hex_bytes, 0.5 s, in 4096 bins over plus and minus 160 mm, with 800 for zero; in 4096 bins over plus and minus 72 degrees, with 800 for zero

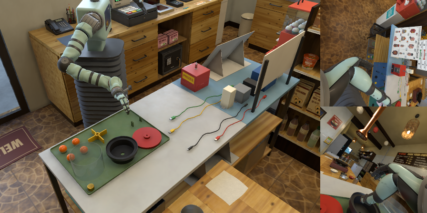R -163 887 1098, 41 67 -61, 6 -69 -72, 55, tips 12 5 105, 20 73 106, 5 73 106. L -123 688 2119, 34 8 -94, -39 -89 -22, 81, tips 13 10 103, 18 -89 104, 3 -90 105. Base. Camera 1063, 0 62 79, 100 -1 0

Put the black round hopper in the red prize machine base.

496865B44771682768501800800800800800800800800800801801805800800800000800800800800800800800800800800800800
